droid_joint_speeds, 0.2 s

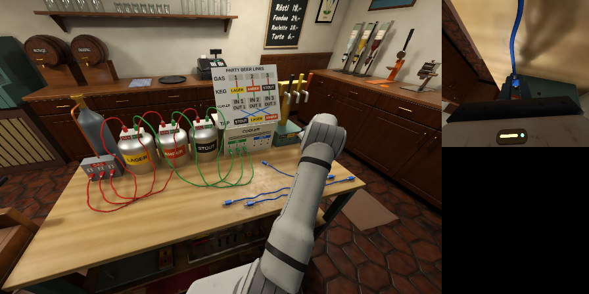R joints 46 50 61 17 37 -64, 651 -551 858, 49 -25 -83, -4 95 -31, 15. Torso joints 350. Base. Camera 8 129 1396, 78 -20 -60, -24 -97 0

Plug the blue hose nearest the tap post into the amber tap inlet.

[-0.02, 0.03, -0.07, -0.03, 0.03, 0.05, 1.00, 0.000, 0.000, 0.000, 0.00]
